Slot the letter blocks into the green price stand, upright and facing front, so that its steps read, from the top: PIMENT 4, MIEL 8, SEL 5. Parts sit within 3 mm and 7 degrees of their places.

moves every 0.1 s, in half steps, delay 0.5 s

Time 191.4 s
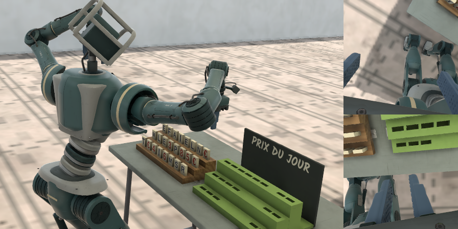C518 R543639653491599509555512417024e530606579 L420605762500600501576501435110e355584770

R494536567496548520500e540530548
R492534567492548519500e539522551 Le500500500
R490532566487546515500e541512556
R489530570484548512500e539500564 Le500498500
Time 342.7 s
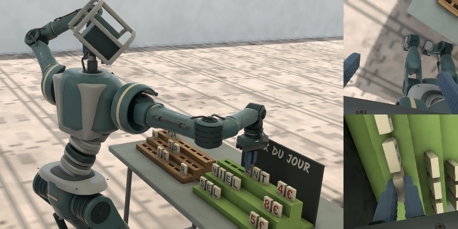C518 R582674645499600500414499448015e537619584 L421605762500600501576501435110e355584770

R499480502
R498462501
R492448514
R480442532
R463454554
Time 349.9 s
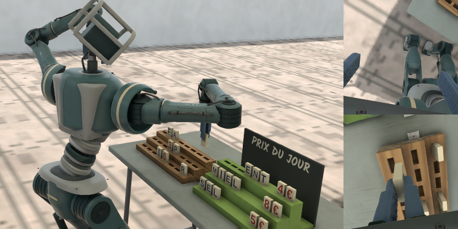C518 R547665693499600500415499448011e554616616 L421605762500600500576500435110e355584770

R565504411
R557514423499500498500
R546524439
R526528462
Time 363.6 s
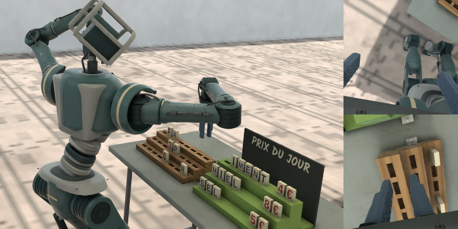C518 R540664699500600498414499449025e557615626 L421605762500600501576501435110e355585770

R448562562
R461574545
R478576525
R491566510
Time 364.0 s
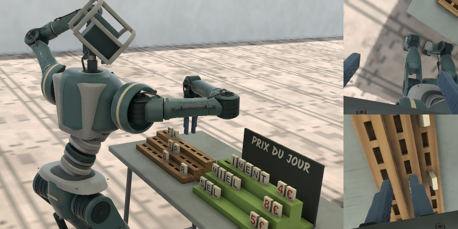C518 R525668716501600499414500449025e556615649 L420605762500600500576501435110e355585770

R498548501
R500528500
hold
hold
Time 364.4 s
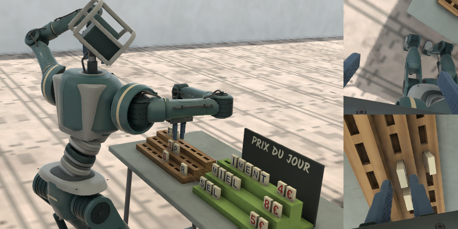C518 R516683726500600499414500449025e553621662 L421605762500600501576501435110e355585770

R500500500
hold
hold
R500500500500500500475
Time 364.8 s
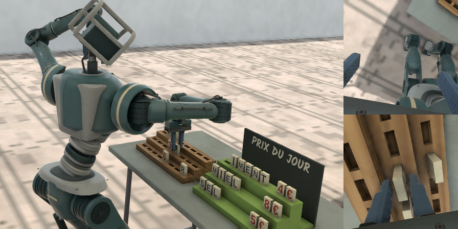C518 R516689727500600499414500449025e553625662 L421605762500600501576501435110e355585770

hold
hold
hold
hold
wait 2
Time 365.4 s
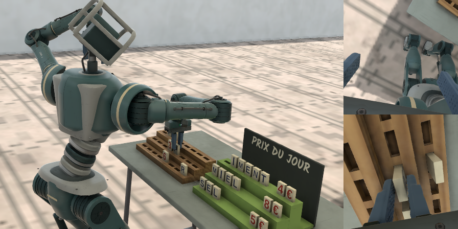C518 R516689727500600499414500449012e553625662 L421605762500600501576501435110e355585770

R500496500
R500488500
R502470499
R506452495
R519438479
R536434459
R554442439e517466422
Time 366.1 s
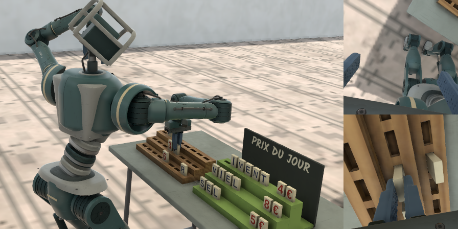C518 R516689727500600499414500449011e553624662 L421605762500600501576501435110e355585770

R566454428
R572464421
R573472418
R574476416
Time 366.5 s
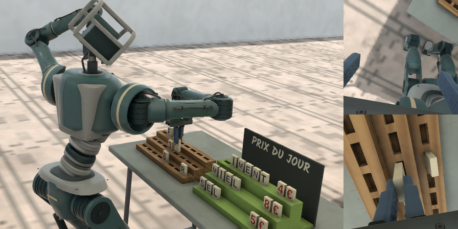C518 R519679724500600499414500449011e555619656 L420605762500600500576501435110e355585770

R574478416
R575478416
R575480416
R574486416
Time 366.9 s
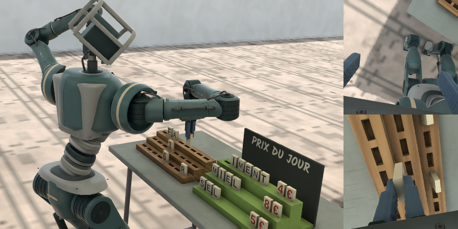C518 R532669709500600500414500449011e557615635 L421605762500600501576501435110e355584770

R573492418498498499500
R564506427
R551518442
R532524464
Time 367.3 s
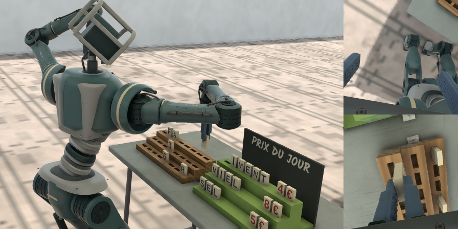C518 R548664691499600500414499449011e554616614 L421605762500600500576500435110e355584770

R515526484
R504518495
hold
hold
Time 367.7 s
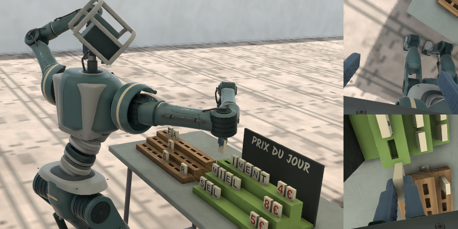C518 R562664675499600499415499448011e548618601 L421605762500600501576501435110e355584770

hold
R499500502
R499502502
R499506502
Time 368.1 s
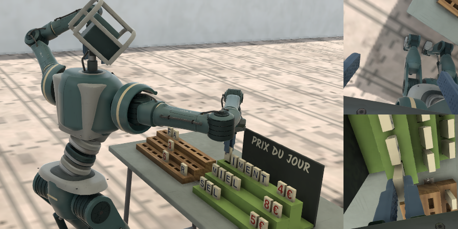C518 R565668672499600499415499448011e547619599 L421605762500600501576501435110e355584770

R500508500
R500510500
R500510500
R500510500
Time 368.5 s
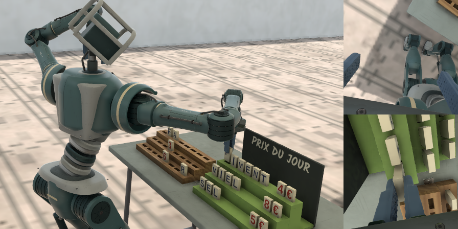C518 R565668672499600499415499448011e548619599 L421605762500600501576501435110e355584770

R500510500
R500510500
R500510500
R500510500
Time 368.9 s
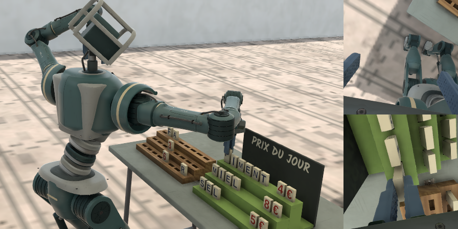C518 R565670672499600499415499448011e548619599 L421605762500600501576501435110e355584770

hold
hold
hold
hold
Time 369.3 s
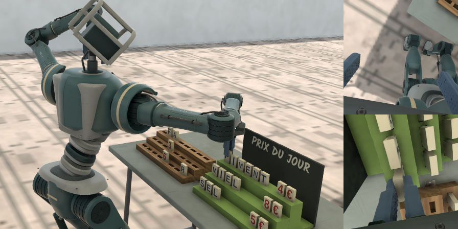C518 R565672672499600499415499448011e548619599 L421605762500600501576501435110e355584770

R501500498
hold
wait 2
R500502500500500500529
hold
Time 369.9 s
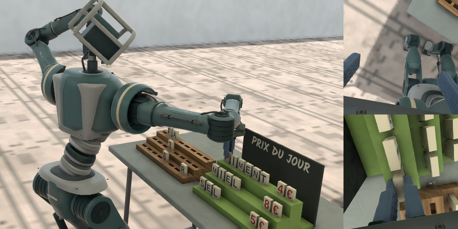C518 R565673672499600499415499448011e547619599 L421605762500600501576501435110e355584770

hold
hold
hold
hold
R500488500
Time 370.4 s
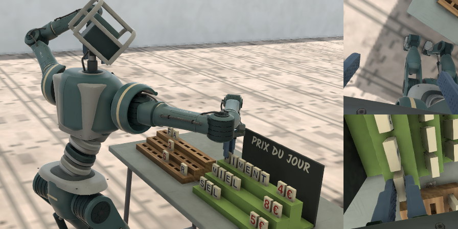C518 R565673672499600499415499448023e547619599 L421605762500600501576501435110e355584770

R500466500
R493440502
R481418507
R462410509
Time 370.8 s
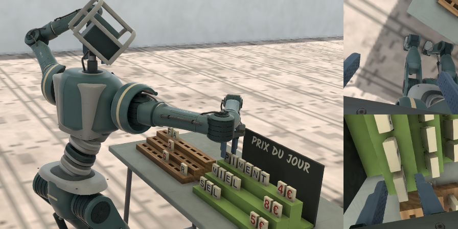C518 R565674672499600499415499448040e547619599 L421605762500600501576501435110e355584770

R442412514e505478512
R426424515
R417434519499500502500
R417446519
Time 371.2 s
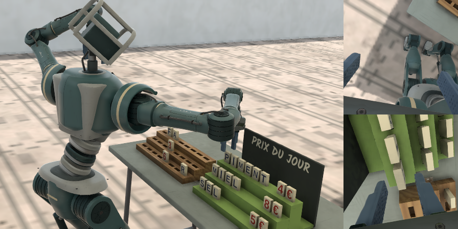C518 R563662672499600499415499448040e548618599 L421605762500600501576501435110e355584770

R426458515
R442470512501500502500
R460482509
R477490506
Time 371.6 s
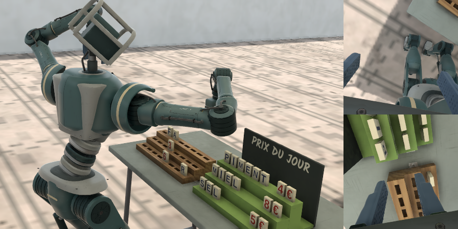C518 R549646675500600499415499448040e549613603 L420605762500600501576501435110e355584770

R491496503
hold
hold
hold
